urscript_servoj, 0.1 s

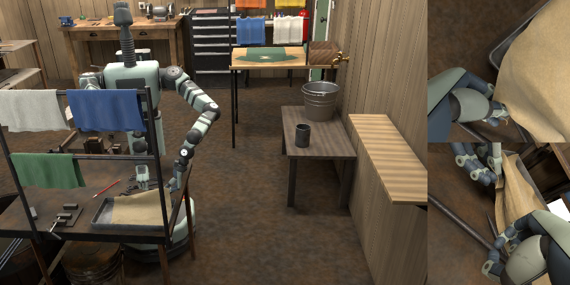R joints 95 -13 50 81 51 26 3, 502 64 743, -1 0 -100, 100 6 -1, 0, tips 15 29 90, 16 46 92, 5 37 54, -8 35 49. L joints 60 41 114 76 61 4 22, 566 143 776, 14 -90 -41, -22 -43 88, 0, tips 12 -39 105, 19 -44 106, 3 -38 104, -11 -38 102. Torso joints 691. Base. Camera 1912 309 1724, -88 4 -47, 7 100 -4
servoj([1.6578, -0.2184, 0.8674, 1.4197, 0.8968, 0.4559, 0.0498]) # right
rq_move(255) # right
set_thumb([0.015, 0.029, 0.090]) # right
set_index([0.016, 0.046, 0.092]) # right
set_middle([0.005, 0.037, 0.054]) # right
set_ring([-0.008, 0.035, 0.049]) # right
servoj([1.0453, 0.7106, 1.9890, 1.3227, 1.0598, 0.0703, 0.3782]) # left
rq_move(255) # left
set_thumb([0.012, -0.039, 0.105]) # left
set_index([0.019, -0.044, 0.106]) # left
set_middle([0.003, -0.038, 0.104]) # left
set_ring([-0.011, -0.038, 0.102]) # left
set_torso([0.691])
set_base([0.000, 0.000, 0.0000])

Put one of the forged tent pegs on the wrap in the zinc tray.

servoj([1.6844, -0.2114, 0.8828, 1.4409, 0.9119, 0.4441, 0.0586]) # right
set_thumb([0.015, 0.033, 0.089]) # right
set_index([0.017, 0.043, 0.090]) # right
set_thumb([0.017, -0.071, 0.088]) # left
set_index([0.015, -0.021, 0.095]) # left
set_middle([0.004, -0.031, 0.100]) # left
set_base([0.000, 0.000, -0.0002])
